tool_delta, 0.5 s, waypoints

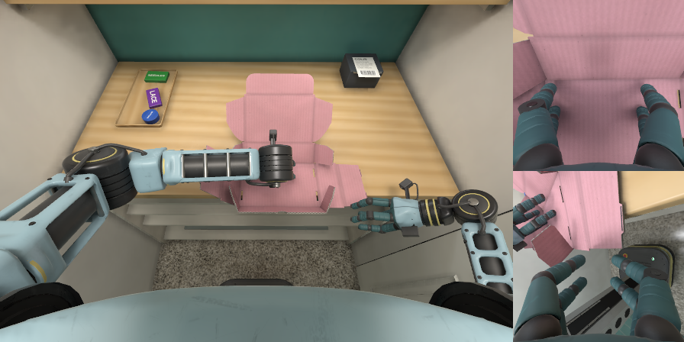R 274 572 196, -75 64 16, 63 77 -13, 35, tips 19 -25 131, 19 26 131, -19 26 131, -19 -25 131. L 40 563 335, 1 88 47, 100 0 -3, 112, tips 19 66 131, 19 -65 131, -19 -66 131, -19 67 131. Base. Head 0 60. Camera 586, 0 86 51, 100 0 0

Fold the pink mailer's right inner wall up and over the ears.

R536469485498496496501t500500500i500500500m500500500r500500500 L498500507500500500500t500500501i500499500m500516505r500492503
